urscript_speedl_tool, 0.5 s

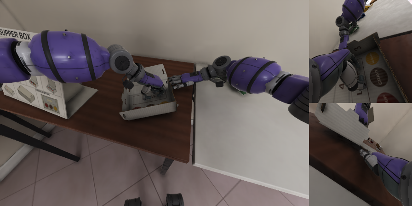R 148 405 424, -24 97 5, -95 -25 19, 30, tips 56 104 75, 27 144 97, 4 153 102, -18 145 97. L -3 346 320, 0 100 -1, -93 -1 -37, 14, tips 17 -27 106, 17 -68 108, 6 -44 74, -10 -40 66. Base. Head -5 50. Camera 1176, 0 77 64, 100 0 0

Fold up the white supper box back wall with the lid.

speedl(in_tool([0.000, 0.000, 0.000, 0.00, 0.00, 0.00]), a=5) # right
rq_move(175) # right
set_thumb([0.000, 0.000, 0.000]) # right
set_index([-0.001, -0.002, 0.003]) # right
set_middle([0.000, 0.000, 0.000]) # right
set_ring([0.000, 0.000, 0.000]) # right
speedl(in_tool([0.000, -0.003, 0.066, 0.00, 0.00, 0.00]), a=5) # left
rq_move(217) # left
set_thumb([0.000, 0.000, 0.000]) # left
set_index([0.000, 0.000, 0.000]) # left
set_middle([0.000, 0.000, 0.000]) # left
set_ring([0.000, 0.000, 0.000]) # left
set_base([0.000, 0.000, 0.000])
set_head([0.00, 0.00])
